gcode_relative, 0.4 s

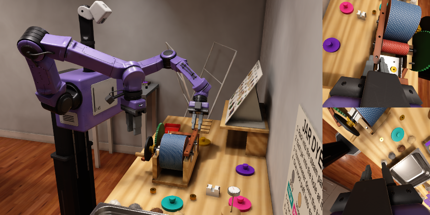R 428 -234 272, 0 0 -100, 91 -42 0, 32. L 549 134 164, 10 -59 -80, -99 -17 0, 19. Base. Camera 949 -1087 695, -41 85 -32, 90 43 0

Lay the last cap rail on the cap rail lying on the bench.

T2 G91 G1 X-8.9 Y11.0 Z102.8 A0.1 B-0.1 C-1.5 S0.0
